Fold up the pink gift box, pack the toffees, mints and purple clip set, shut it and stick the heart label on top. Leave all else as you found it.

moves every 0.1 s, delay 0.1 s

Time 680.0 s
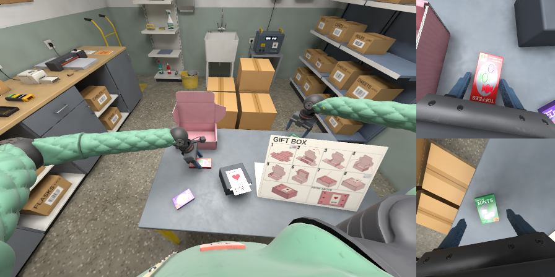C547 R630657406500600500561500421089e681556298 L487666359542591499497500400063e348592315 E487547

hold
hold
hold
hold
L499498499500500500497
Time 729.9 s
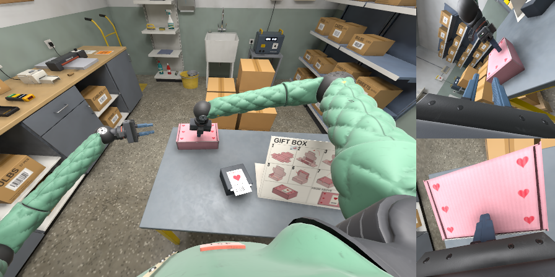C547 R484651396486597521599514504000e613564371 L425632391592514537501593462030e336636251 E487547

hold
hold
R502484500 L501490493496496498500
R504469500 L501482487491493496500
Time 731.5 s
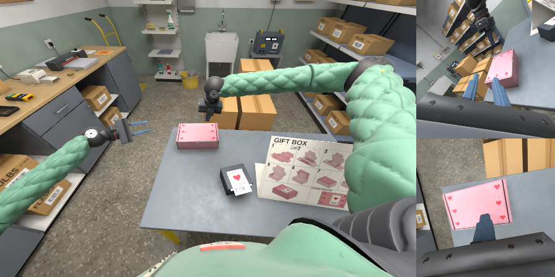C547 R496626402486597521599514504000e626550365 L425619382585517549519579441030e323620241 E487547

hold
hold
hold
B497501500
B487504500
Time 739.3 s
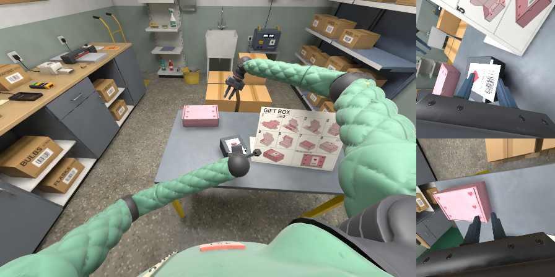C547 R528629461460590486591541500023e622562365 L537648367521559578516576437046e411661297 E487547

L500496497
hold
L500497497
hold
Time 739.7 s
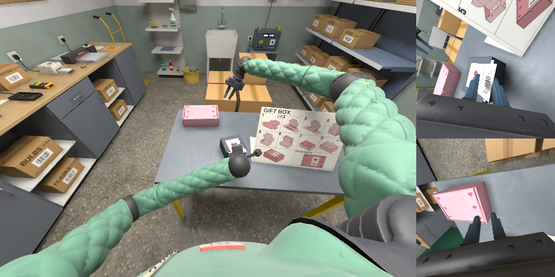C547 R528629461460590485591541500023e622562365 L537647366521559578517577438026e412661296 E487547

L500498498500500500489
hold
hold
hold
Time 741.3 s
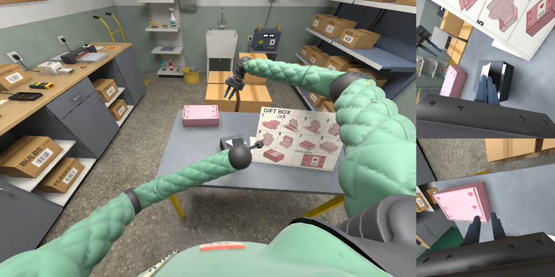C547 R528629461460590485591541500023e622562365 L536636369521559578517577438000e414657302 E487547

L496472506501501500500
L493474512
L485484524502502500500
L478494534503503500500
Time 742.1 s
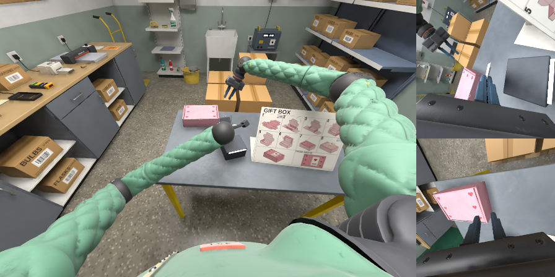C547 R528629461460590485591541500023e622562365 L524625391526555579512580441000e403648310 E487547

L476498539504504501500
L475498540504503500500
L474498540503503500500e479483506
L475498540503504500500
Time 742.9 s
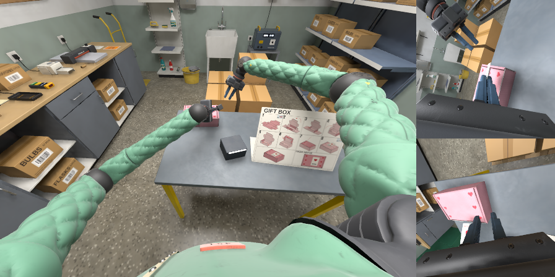C547 R528630461460590486591541500023e623562365 L503625427534547581505585448000e385635313 E487547

L476498538503504500500
L476500538503503500500
L480508530503502500500
L486516520502502500500
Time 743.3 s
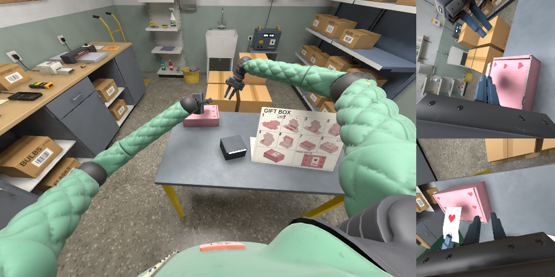C547 R529629461460590486591541500023e623562364 L493626445538544582502588452000e380628316 E487547

L493511509
L497502502
L500498498
hold
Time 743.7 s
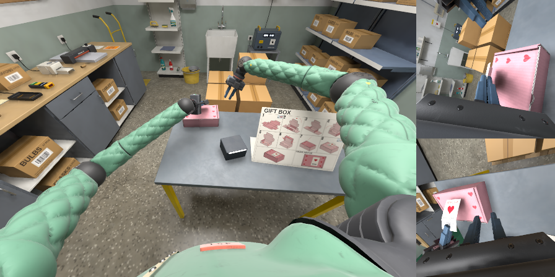C548 R529629461460590486591541500023e623562364 L490630448539543581501588453000e379627316 E487547

hold
hold
L500499498
L501499498
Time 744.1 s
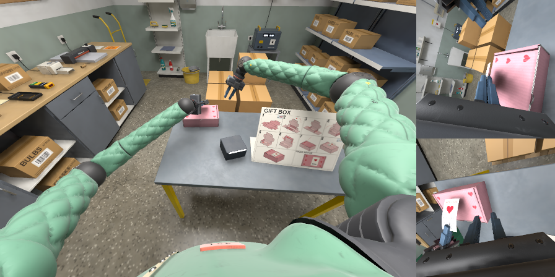C547 R529629461460590486591541500023e623562364 L490630448539543581501588453000e379627316 E487547

hold
hold
hold
R488502497500500498500 L499507499
R476506496500500496500 L499517499500499501500
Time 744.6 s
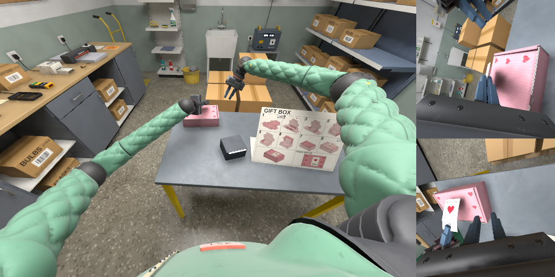C547 R529629461460590486591541500023e623562364 L490630448539543581501588453000e380627316 E487547

R470508495500499495500 L499521498
R472507496500500495500 L499519497
R473506496500500496500 L499515495499499500500
R473506495501500496500 L500513493
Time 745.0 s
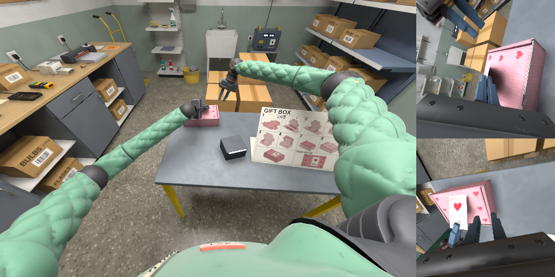C548 R518633459466593485594535500023e616562368 L490639448538544582501588453000e381631314 E487547

R473507495501500495500 L500512492498500500500
R473507495500500495500e466503514 L499512492498500500500
R471507495500500495500e464503514 L499511494498500500500
R472508496500500496500e467504511 L500510495
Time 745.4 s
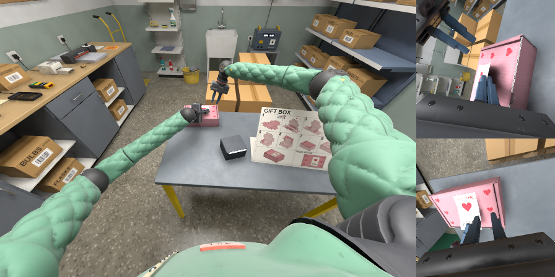C547 R506637458472595485596528500023e606562373 L490645446537546581501587450000e381634312 E487547

R477512494 L500504497499500500500
R479516492500500499500
R482517492
R485517493
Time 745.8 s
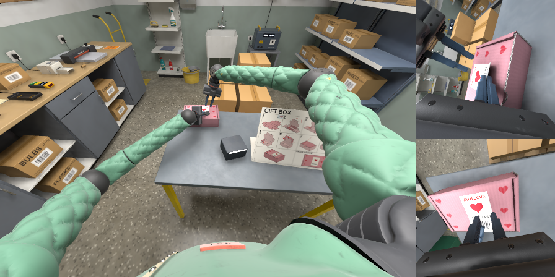C547 R496643456476596485597524500023e598563376 L491648445537547580501586449000e382635311 E487547

R492514496
R497510498 L500499498500500500514
R499505499
L500498498
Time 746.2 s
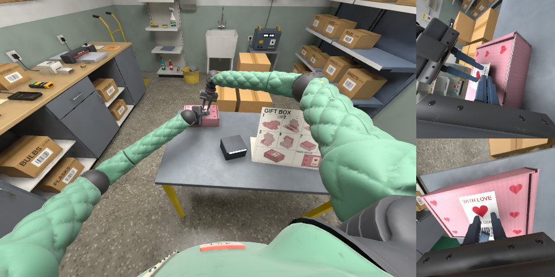C547 R492649454476596485597524500023e595567376 L491648445537547580501586449000e382635311 E487547

hold
L499499497
L497497490
L494494483
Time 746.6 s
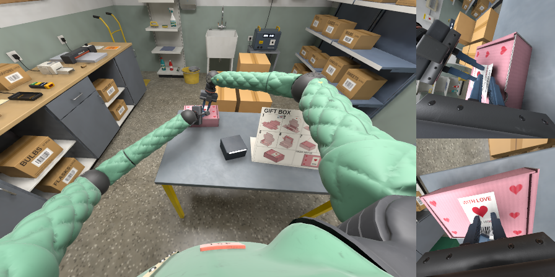C547 R492650455476596485597524500023e595567377 L491647445537547580501586449014e382635312 E487547

L491491478
L488488476
L482484472
R500500498501500500500 L478480471
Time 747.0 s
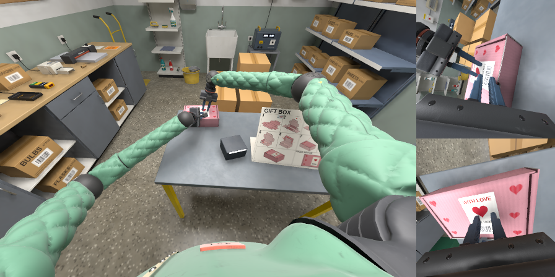C547 R492650455476596485597524500023e594567377 L487645436537547580501586449014e376636307 E487547

R499492494502500497500 L482481482498498499500
R498485489504500494500 L488482496496495498504
R497487483507500490500 L491482502496493498500
R497496478508500487500 L492482501496493498506
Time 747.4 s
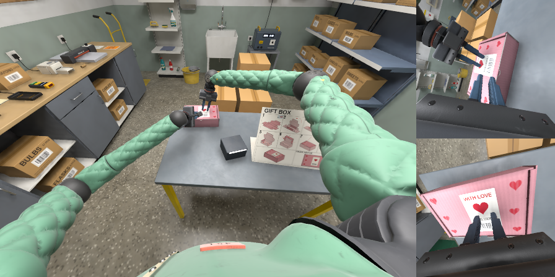C547 R492647453481597488598519501023e596564377 L480637429535549580504584446014e369634303 E487547

R496503478507500487500 L491482501496494497500
R496508483506500490500 L490482502496493497500
R497511490503500494500 L491483502495493498500
R500512496501500498500 L492484502495494498504
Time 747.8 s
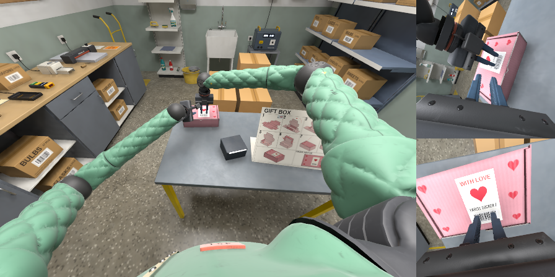C547 R490648445498600499600502502023e594558378 L476630430528553580513581442020e369632305 E487547

R501508499 L492483502496494498500
R501500499 L491482501496493498500
R500490500e492498502 L491483501495493498500
R500480503500500500503 L490483502495493498504
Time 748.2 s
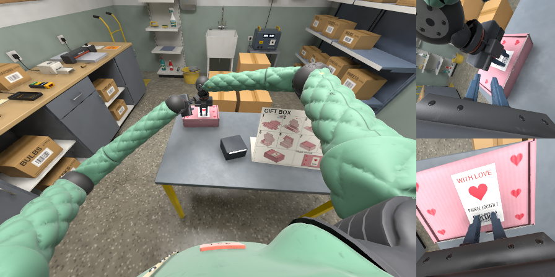C547 R490651444500600500600500502023e593559378 L473623431522558579521576438024e371630308 E487547

R499481514500500500500 L490483502496493498500
R499492524 L491483501496493498500
R498498530 L491483501496494497500
R498501531 L492484501496494497500
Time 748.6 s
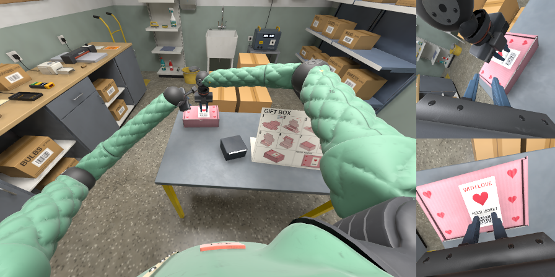C547 R490647450500600500600500502026e591557379 L469617433516562576530571436028e372627312 E487547

R499504526 L494490500497496499500
R499506521 L498494499
R500508511
R499509503
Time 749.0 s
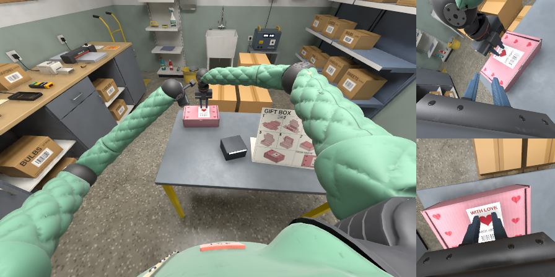C548 R490649462500600499600500502026e583560380 L467613433513565574535567435028e373625314 E487547

R500506499
hold
hold
hold
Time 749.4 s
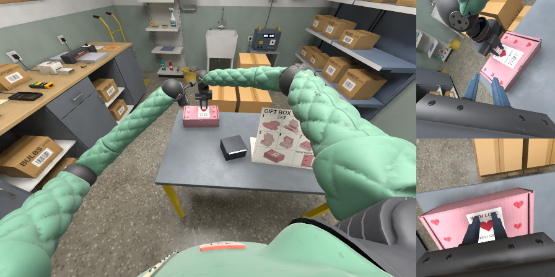C547 R490651463500600500600500502026e581562380 L467613433513565575535567435028e373625314 E487547

hold
R500487498 L499499499500500500509
R502472497500500500506 L499498499500500500517
R509462491
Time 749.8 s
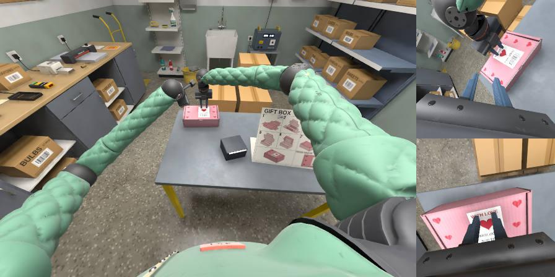C548 R490648463500600500600500502026e582561380 L467613433513565574535567435044e373625314 E487547

R516459483500500500515e517481497 L500497498501500500507
R523460479
R526460476499500500509 L500498498500500500508
R527461475
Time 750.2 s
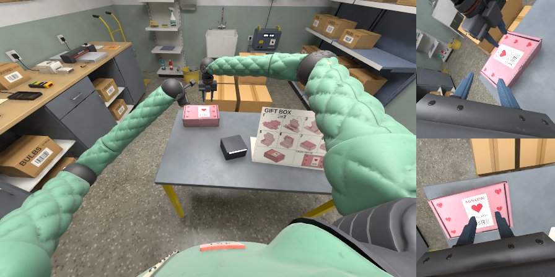C547 R498631456500600500600500502049e593550378 L467612433513565575535568435060e373625314 E487547

R527462475500500500510
R527463475
R525465477 L499499499
R515477485
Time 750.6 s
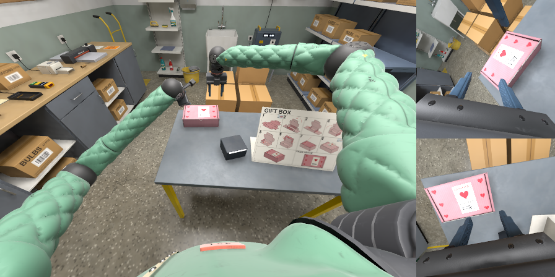C547 R510615446499600501600501502060e610542371 L467612433513565575535567435060e373624314 E487547

R504491494
hold
hold
hold
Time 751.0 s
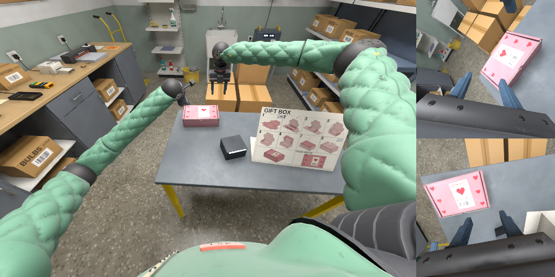C547 R513611444500600500600500502060e615540369 L466612433513565575535567435060e373625314 E487547

hold
L500497497
R501498498
R500498498
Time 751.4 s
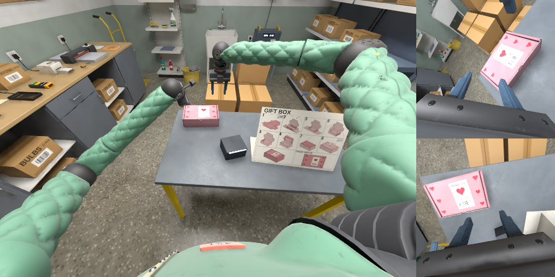C547 R513611444500600500600500502060e615540369 L467612433513565575535567435060e373625314 E487547

hold
hold
hold
hold
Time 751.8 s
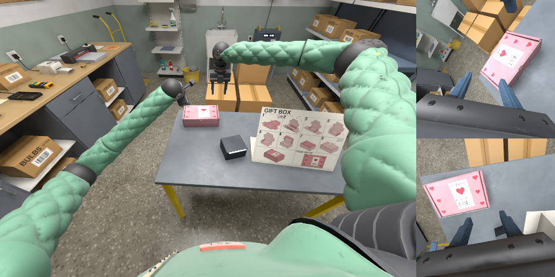C547 R513611444500600500600500502060e615540369 L467612433513565575535567435060e373625314 E487547

hold
hold
hold
hold
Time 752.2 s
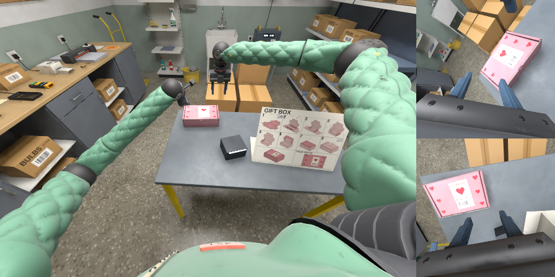C547 R513611444500600500600500502060e615540369 L467612433513565575535567435060e373625314 E487547

hold
hold
hold
hold
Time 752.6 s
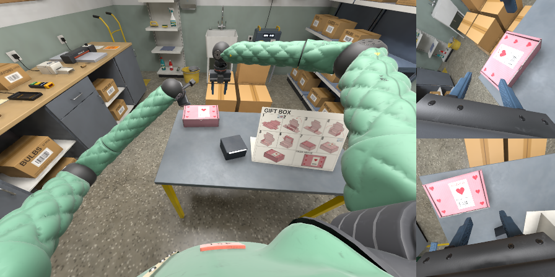C547 R513611444500600500600500502060e615540369 L467612433513565575535567435060e373625314 E487547

done
